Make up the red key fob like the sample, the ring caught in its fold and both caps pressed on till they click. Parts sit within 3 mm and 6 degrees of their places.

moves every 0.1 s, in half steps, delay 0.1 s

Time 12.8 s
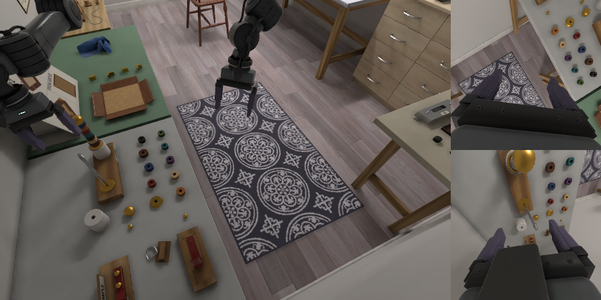C553 R384620352521597490592483535094e373574442 L506626385487593466405498531094e533550481

hold
B500500503
B500500510
B500501519
B501501529
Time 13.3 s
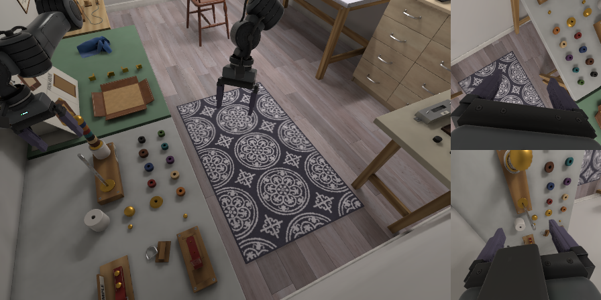C553 R387620352521597490592484537094e373574442 L507626386487593465404498529094e533550482

B501501538
B501501547
B501502554
B501502561
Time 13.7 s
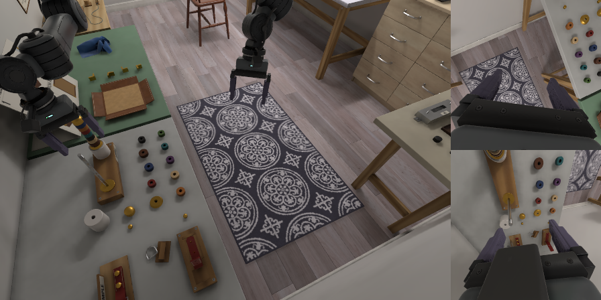C553 R408620349523597493585484550094e382574436 L522626401493593464401498515094e533550500

B501502567
B501502572
B502503575
B502503577
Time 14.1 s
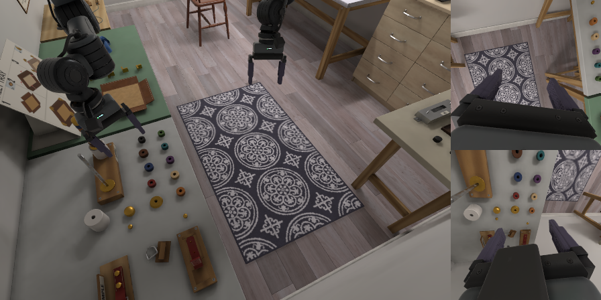C553 R435620350523597498574484565094e391575431 L537626423499593463400498496094e530550519

B501502579
B501502580
B501503579
B502503576
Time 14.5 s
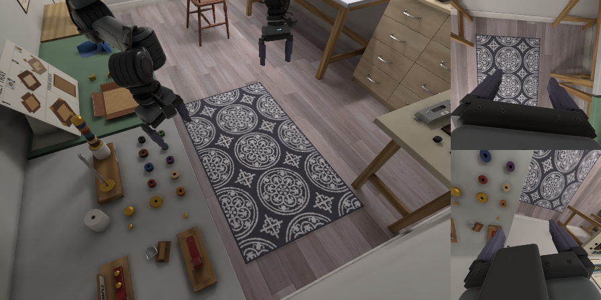C553 R473620361523597504554484582094e410575427 L551626459509593464405498469094e516550552

B502502572
B501502568
B501502562
B501502556
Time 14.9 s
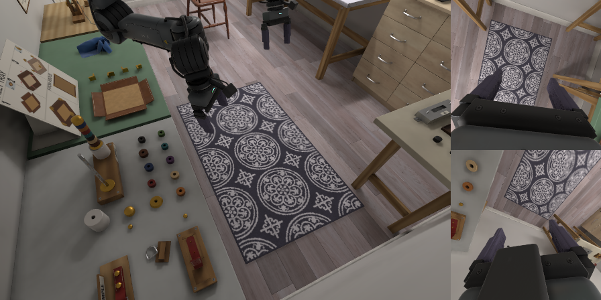C553 R496620374522597508538484591094e421575427 L555626485516593467412498452094e505550568

B501501548
B501501540
B501501532
B500501523
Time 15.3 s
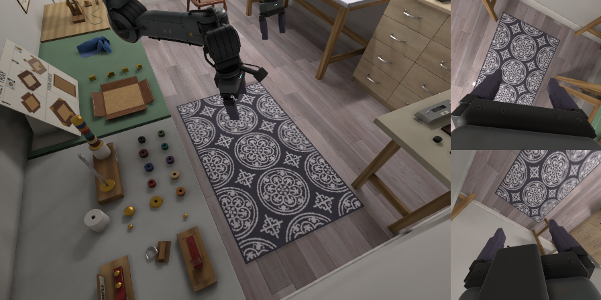C553 R513620388520597512524484596094e432575429 L555626506521593469420498439094e491550583

B500501513
hold
hold
hold
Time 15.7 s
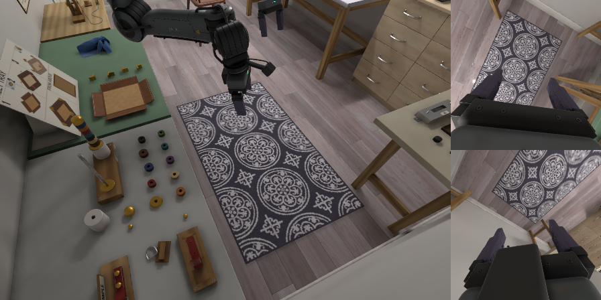C553 R515620390520597512521484596094e434575429 L554626509522593470422498438094e488550584

hold
hold
R500502500 L500502500
R500510500e500510500 L500510500e500510500
R500522500e500522498 L500522500e500522500
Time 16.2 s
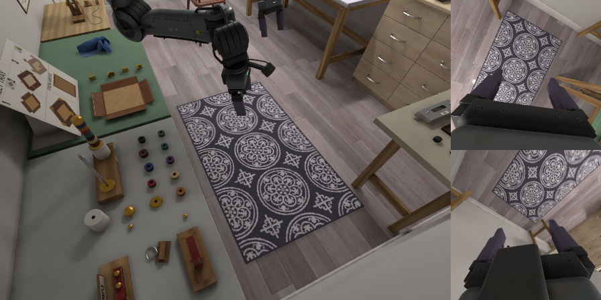C553 R515621390520597512521484596094e434575430 L554627509522593470422498438094e489550584

R500532500e498534498 L498534500e500534500
R500542500e500540502 L500542500e500540500
R500552500e503542509 L500552500e498544498
R500550500e505540507 L500550500e498544498
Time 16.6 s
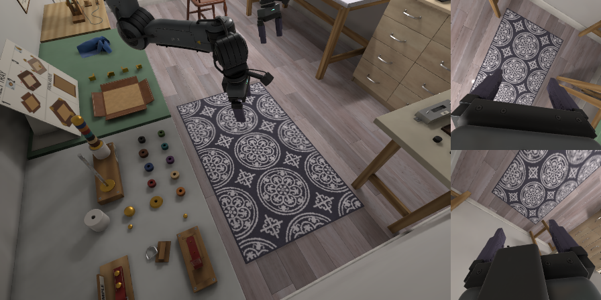C553 R515631390520597512521484596094e434583431 L554637509521593470422498438094e489559584

R500544500e502540502 L500544500e498542500
R500540500e498540500 L500540500e500540500
R498542500e498540500 L500540500e500540500
R498538500e498540498 L500536500e500540500
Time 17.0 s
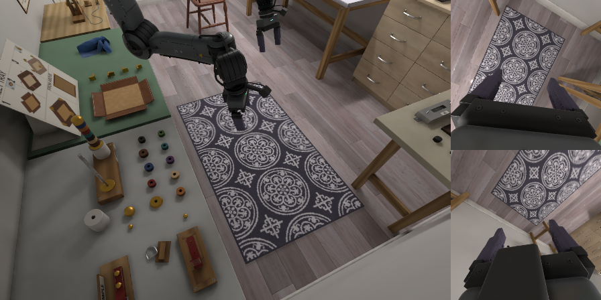C553 R515639390520597512521484596094e434590431 L554645509521593470422498438094e488566584

R500538500e498540498 L500536500e500540500
R500538500e500540498 L500540500e500540500
R500540500e500540500 L500540500e500540500
R500540498e500540500 L500540500e500540500
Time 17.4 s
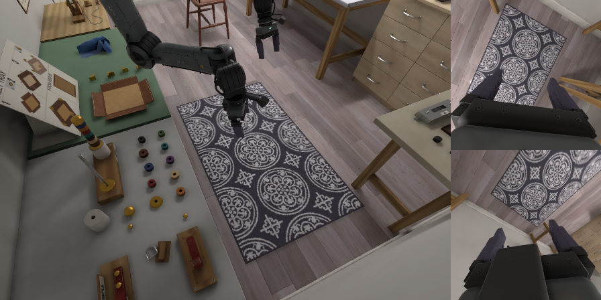C553 R515648390520597512521484596094e434599431 L554654509521593470422498438094e488575584

R500540500e500540500 L500540500e502540500
R500540500e500540500 L500540500e502540500
R500540500e500540500 L500538500e500540500
R500534500e497540495 L500534500e500540502
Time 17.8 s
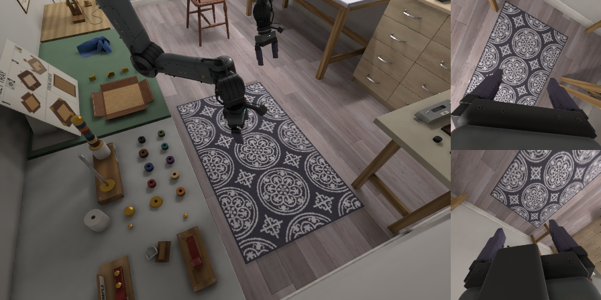C553 R515657390520597512521484596094e434608431 L554663509521593470422498438094e488584584

R500524500e494540489 L500526500e502536502
R500512500e495524491 L500512500e502520502
hold
L502500500
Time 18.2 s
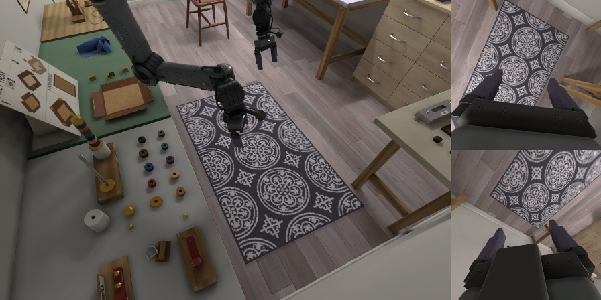C553 R515661390520597512521484596094e433616429 L554667509522593470422498438094e489591584

hold
hold
R492502488500502500500
R480502474502504502494
